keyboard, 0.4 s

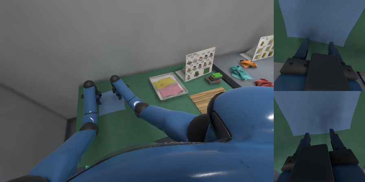R -166 740 475, 0 100 0, -30 0 95, 62. L -346 740 421, 0 100 0, 29 0 -96, 61. Base. Head -17 54. Camera 1613, 0 81 58, 100 0 0

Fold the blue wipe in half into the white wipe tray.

R> f2 L> f2
